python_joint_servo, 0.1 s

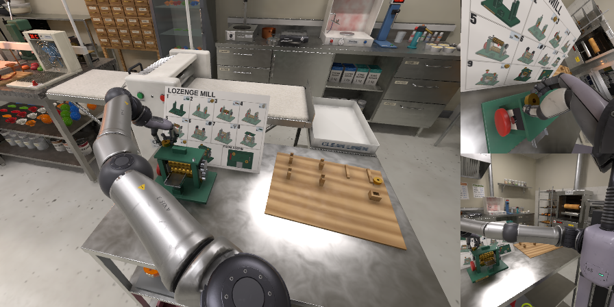R joints 97 25 -91 35 49 -91 84, 409 -606 161, 1 1 -100, -83 -56 -1, 24, tips 14 20 105, 20 56 105, 5 57 105, -8 34 56. Torso joints 715. Base. Head -78 40. Camera 70 -84 597, 16 -75 -64, -98 -21 0
arm.servo_j([1.689, 0.440, -1.594, 0.603, 0.858, -1.589, 1.473])
arm.gripper.move(0.024)
arm.move_thumb(0.014, 0.020, 0.105)
arm.move_index(0.020, 0.056, 0.105)
arm.move_middle(0.005, 0.057, 0.105)
arm.move_ring(-0.008, 0.034, 0.056)
torso.move(0.715)
base.move(0.000, 0.000, 0.000)
head.move(-1.360, 0.699)

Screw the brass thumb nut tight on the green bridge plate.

arm.servo_j([1.688, 0.448, -1.593, 0.600, 0.856, -1.590, 1.468])
arm.gripper.move(0.009)
arm.move_thumb(0.015, 0.028, 0.103)
arm.move_index(0.020, 0.060, 0.105)
arm.move_middle(0.006, 0.060, 0.105)
arm.move_ring(-0.008, 0.034, 0.055)
